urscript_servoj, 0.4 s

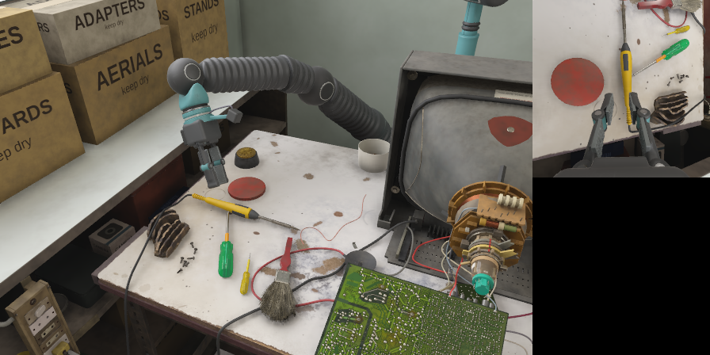R joints -16 41 37 31 97 62, 685 307 59, -9 51 -85, 66 67 33, 25. Torso joints 155. Camera 816 1110 591, -24 -80 -55, -95 32 -4
servoj([-0.2835, 0.7224, 0.6430, 0.5468, 1.6894, 1.0776])
rq_move(189)
set_torso([0.155])

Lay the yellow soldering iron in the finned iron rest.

servoj([-0.2872, 0.7332, 0.6343, 0.5464, 1.6770, 1.0766])
